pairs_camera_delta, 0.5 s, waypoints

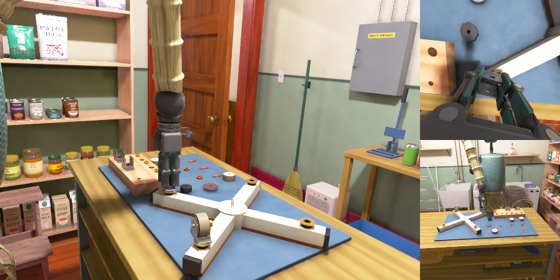R -125 115 932, -5 97 25, 37 25 -89, 35. Base. Camera 449, 5 -97 -25

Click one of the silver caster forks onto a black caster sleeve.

position x=-2 y=+13 z=+3 rotation rx=+0.2 ry=+0.1 rz=-0.1 grip=-35 | base forward=+0 left=+0 turn_left=+0.0
